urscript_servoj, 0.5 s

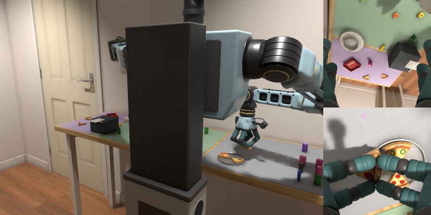R joints 55 39 -81 118 63 -92 -79, 341 -98 857, -7 -2 -100, -91 41 6, 1, tips 19 -9 108, 19 8 109, -19 6 108, -19 -10 108. L joints 103 62 -91 67 -98 106 -157, 510 499 1101, -6 16 -99, -94 -34 0, 112, tips 19 66 131, 19 -66 131, -19 -66 131, -19 66 131. Torso joints 733. Base. Camera -624 -338 1245, 81 54 -22, 56 -83 -1
servoj([0.9549, 0.6769, -1.4191, 2.0555, 1.1051, -1.6055, -1.3755]) # right
rq_move(253) # right
set_thumb([0.019, -0.009, 0.108]) # right
set_index([0.019, 0.008, 0.109]) # right
set_middle([-0.019, 0.006, 0.108]) # right
set_ring([-0.019, -0.010, 0.108]) # right
servoj([1.7935, 1.0755, -1.5808, 1.1693, -1.7061, 1.8506, -2.7409]) # left
rq_move(0) # left
set_thumb([0.019, 0.066, 0.131]) # left
set_index([0.019, -0.066, 0.131]) # left
set_middle([-0.019, -0.066, 0.131]) # left
set_ring([-0.019, 0.066, 0.131]) # left
set_torso([0.733])
set_base([0.000, 0.000, 0.0000])

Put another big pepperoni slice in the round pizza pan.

servoj([0.9538, 0.5908, -1.5606, 2.1883, 1.0789, -1.6086, -1.7535]) # right
rq_move(254) # right
set_thumb([0.019, -0.006, 0.106]) # right
set_index([0.019, 0.003, 0.105]) # right
set_middle([-0.019, 0.002, 0.106]) # right
set_ring([-0.019, -0.006, 0.106]) # right
servoj([1.7935, 1.0747, -1.5807, 1.1695, -1.7064, 1.8502, -2.7401]) # left
